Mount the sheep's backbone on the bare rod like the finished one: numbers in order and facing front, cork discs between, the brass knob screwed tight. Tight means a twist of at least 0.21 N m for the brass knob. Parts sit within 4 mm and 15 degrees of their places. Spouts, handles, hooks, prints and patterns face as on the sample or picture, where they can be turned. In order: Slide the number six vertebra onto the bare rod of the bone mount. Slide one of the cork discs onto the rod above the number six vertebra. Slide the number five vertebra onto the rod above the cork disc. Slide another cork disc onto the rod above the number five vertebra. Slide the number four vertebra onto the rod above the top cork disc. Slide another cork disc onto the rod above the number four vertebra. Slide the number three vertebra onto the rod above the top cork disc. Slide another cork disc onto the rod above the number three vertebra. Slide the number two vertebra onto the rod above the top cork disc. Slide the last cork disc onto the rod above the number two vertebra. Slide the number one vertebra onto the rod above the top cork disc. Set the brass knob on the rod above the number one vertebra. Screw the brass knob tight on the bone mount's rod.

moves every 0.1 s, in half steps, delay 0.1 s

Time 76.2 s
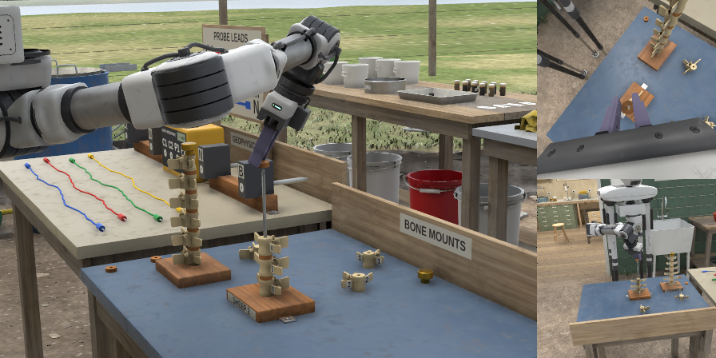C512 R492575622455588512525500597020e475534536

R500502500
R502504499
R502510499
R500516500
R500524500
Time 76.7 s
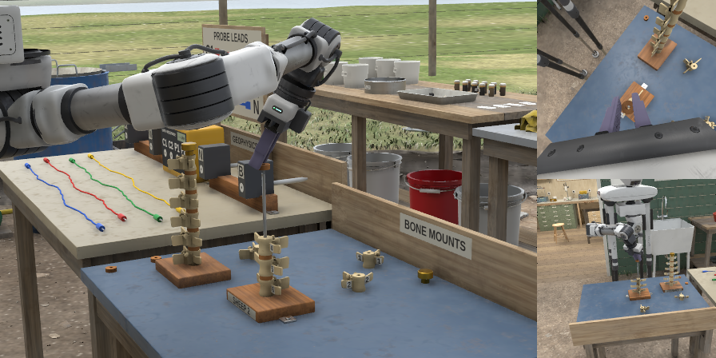C512 R492576622455588512525500597020e475534536

R500532500
R500554500e501520497
R500578500e504534498
R500588500e503542496
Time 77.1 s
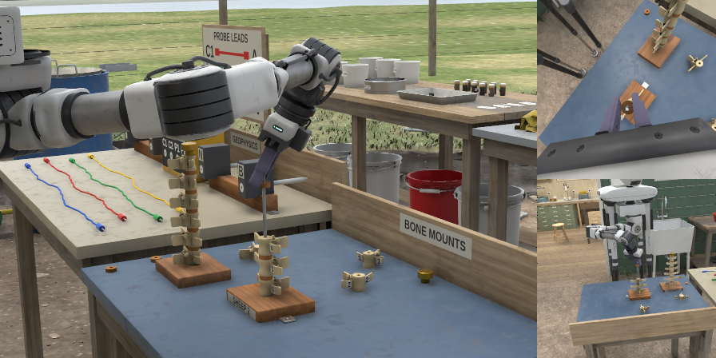C512 R492586622455588512525500597020e475538535

R500586500e502540499
R500574500
R500554500
R500532500
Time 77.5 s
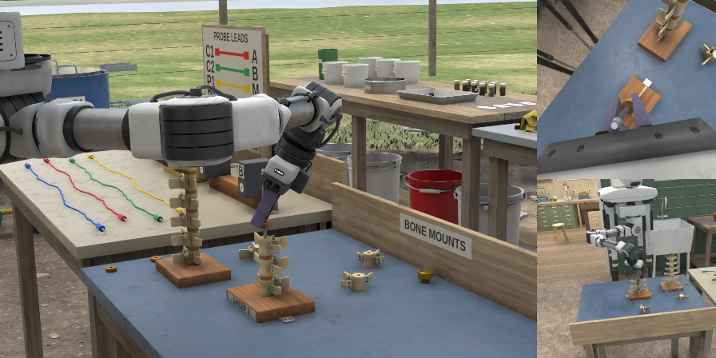C512 R492603622454588512525500597020e475547535

R500516500500500500520
R500506500
hold
hold
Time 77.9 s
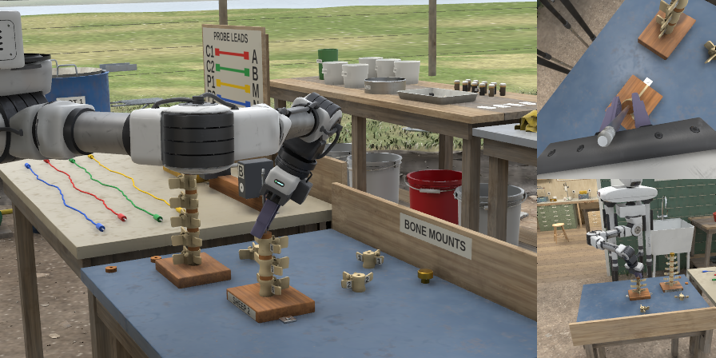C512 R492606622454588512525500597024e476549535

hold
hold
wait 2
R508494498
R520484494
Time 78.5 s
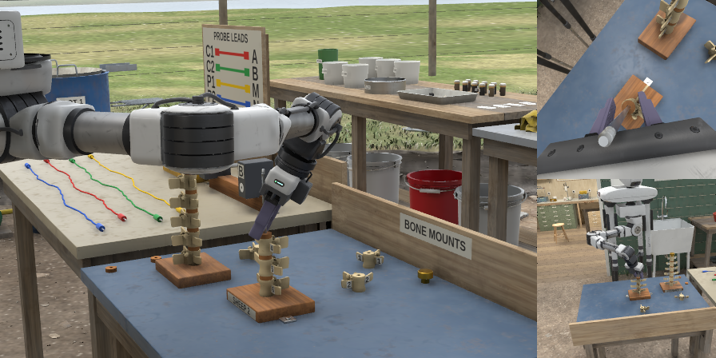C512 R492606622455588512525500597040e475549535

R536468492
R549450490500502500500
R544428490499506498500
R532410492499512498484e496450502
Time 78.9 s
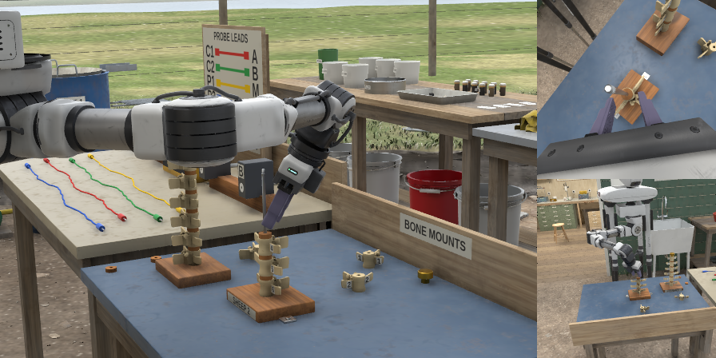C512 R499600620455588513526499597040e476547536

R520398496499516498500e494442501
R514396504498518496500e493442504
R505406522498520496500e494444510
R497420545498524496500
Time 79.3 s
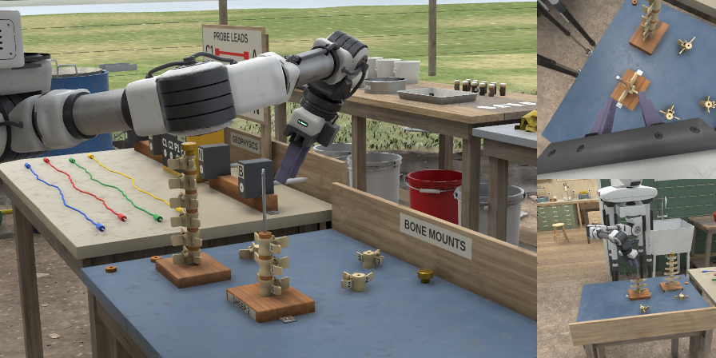C512 R504579619458589516536500593040e475535537

R489442572498526496500
R479464593497526495500
R473488603497528495500e514470547
R471506604498528496500e513472550
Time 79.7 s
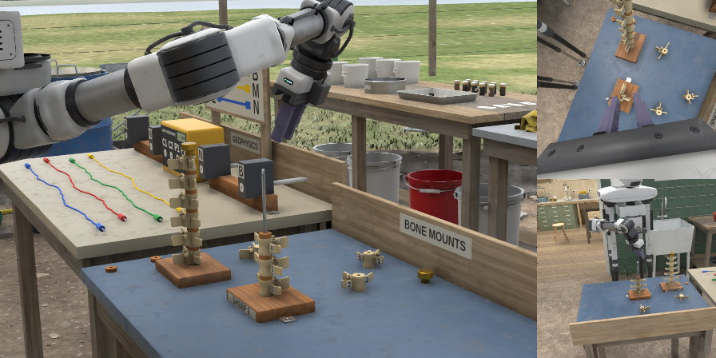C512 R502566633464591522553500585024e477526544

R474526600498528496500
R477544596497530495500
R480562586497532495500
R483576575497532495500e514500543
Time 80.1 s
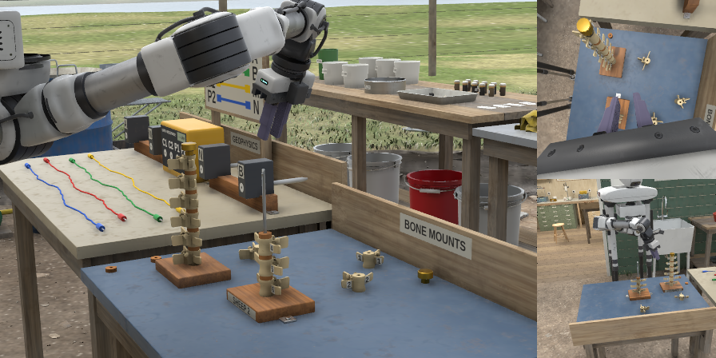C512 R497570655472592526570500572024e480522555

R487588561497532495500e513504541
R492596552495532496500e513510541
R493600547495530496500e515516544
R493600547495530496500e514516547
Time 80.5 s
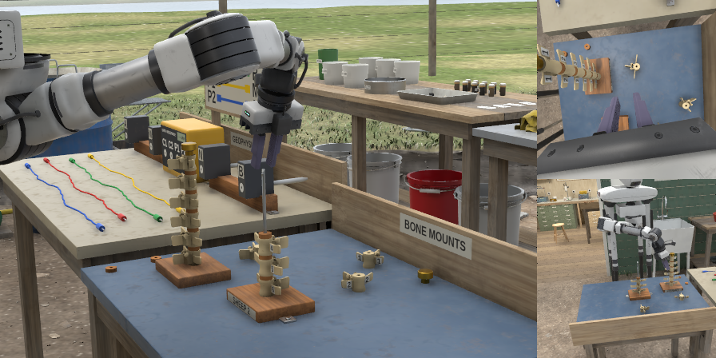C512 R494588669482594529585500553024e484523565

R492600545496530497500e513518554
R492598545496528497500e511522560
R496596539496526497500e511526558
R495590530496520497500e509528550
